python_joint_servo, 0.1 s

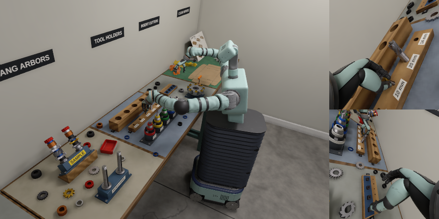R joints 32 98 -8 115 119 -70 23, 480 -344 202, 0 0 -100, 87 49 0, 62, tips 13 2 105, 20 77 105, 6 77 105. L joints 89 54 -82 81 95 -48 28, 648 136 62, 0 0 -100, -82 58 0, 2, tips 13 -31 104, 20 -45 105, 5 -46 105. Torso joints 184. Base. Camera 254 1501 1002, 15 -82 -55, -97 -22 6
right.servo_j([0.566, 1.702, -0.145, 1.999, 2.070, -1.227, 0.409])
right.gripper.move(0.062)
right.move_thumb(0.013, 0.002, 0.105)
right.move_index(0.020, 0.077, 0.105)
right.move_middle(0.006, 0.077, 0.105)
left.servo_j([1.558, 0.937, -1.425, 1.409, 1.660, -0.834, 0.492])
left.gripper.move(0.002)
left.move_thumb(0.013, -0.031, 0.104)
left.move_index(0.020, -0.045, 0.105)
left.move_middle(0.005, -0.046, 0.105)
torso.move(0.184)
base.move(0.000, 0.000, 0.000)

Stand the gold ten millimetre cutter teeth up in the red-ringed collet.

right.servo_j([0.565, 1.703, -0.144, 2.000, 2.070, -1.227, 0.409])
right.gripper.move(0.063)
right.move_thumb(0.013, 0.001, 0.105)
left.servo_j([1.580, 0.951, -1.415, 1.418, 1.691, -0.865, 0.493])
left.gripper.move(0.000)
left.move_thumb(0.014, -0.036, 0.102)
left.move_index(0.019, -0.042, 0.104)
left.move_middle(0.005, -0.042, 0.104)
